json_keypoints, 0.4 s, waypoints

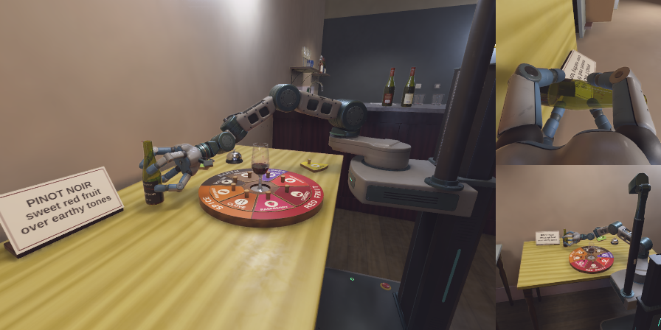R 737 415 101, 47 86 -20, 69 -22 69, 61, tips 0 -43 156, 33 0 157, 0 37 157, -48 0 157. Base. Camera 273 949 342, 30 -90 -31, -95 -31 0
{"arm": {"points": [680.0, 312.5, 125.2, 709.0, 424.2, 73.2, 764.5, 406.7, 128.8], "thumb": [0.0, -42.9, 156.3], "index": [33.1, 0.0, 156.5], "middle": [0.0, 36.6, 157.0], "ring": [-47.6, 0.0, 156.9]}, "base": [0.0, 0.0, 0.000]}

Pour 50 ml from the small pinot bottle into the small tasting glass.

{"arm": {"points": [679.4, 312.2, 119.5, 713.5, 422.3, 72.7, 758.8, 408.0, 118.0], "thumb": [0.0, -23.2, 149.6], "index": [4.4, 0.0, 142.7], "middle": [0.0, 5.7, 143.1], "ring": [-16.6, 0.0, 146.8]}, "base": [0.2, 0.0, 0.000]}
